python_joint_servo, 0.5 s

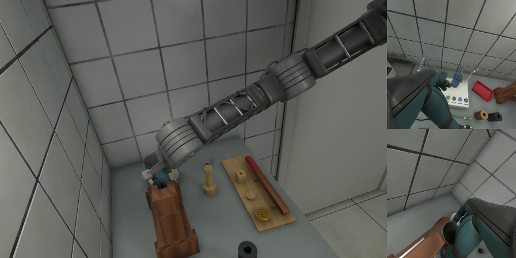R joints 59 14 -51 49 11 -92 92, 709 -269 172, 0 0 -100, 37 -93 0, 33, tips 14 13 124, 14 79 125, 6 44 64, -10 41 57. L joints 34 50 -13 114 69 -90 71, 526 250 383, -10 -67 -74, -88 -29 38, 96, tips 15 12 123, 21 -106 124, 4 -106 125, -13 -107 122. Torso joints 534. Base. Camera 713 205 648, -19 -81 -55, -95 29 -10
right.servo_j([1.033, 0.242, -0.882, 0.863, 0.188, -1.612, 1.599])
right.gripper.move(0.033)
right.move_thumb(0.014, 0.013, 0.124)
right.move_index(0.014, 0.079, 0.125)
right.move_middle(0.006, 0.044, 0.064)
right.move_ring(-0.010, 0.041, 0.057)
left.servo_j([0.585, 0.875, -0.227, 1.982, 1.211, -1.577, 1.238])
left.gripper.move(0.096)
left.move_thumb(0.015, 0.012, 0.123)
left.move_index(0.021, -0.106, 0.124)
left.move_middle(0.004, -0.106, 0.125)
left.move_ring(-0.013, -0.107, 0.122)
torso.move(0.534)
base.move(0.000, 0.000, 0.000)

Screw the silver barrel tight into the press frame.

right.servo_j([0.930, 0.562, -0.936, 1.233, 0.536, -1.141, 0.821])
right.gripper.move(0.038)
right.move_thumb(0.015, 0.010, 0.124)
right.move_index(0.014, 0.084, 0.125)
right.move_middle(0.006, 0.044, 0.074)
right.move_ring(-0.010, 0.040, 0.065)
left.servo_j([0.588, 0.874, -0.228, 1.981, 1.211, -1.580, 1.239])
